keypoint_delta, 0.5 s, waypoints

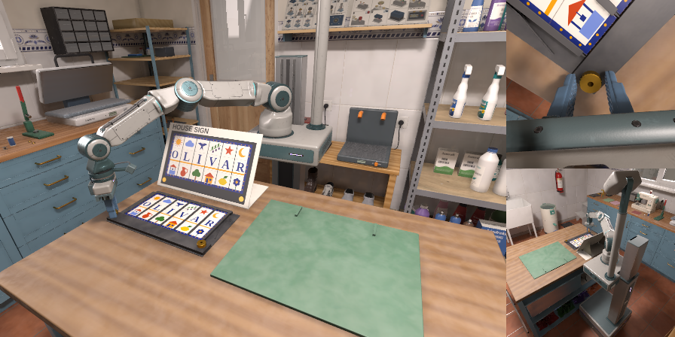R -476 500 756, 0 100 0, 30 0 -95, 33. Base. Camera 531, -1 43 90, 100 3 0

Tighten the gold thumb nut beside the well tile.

R500500500523501468478501532 B500500500
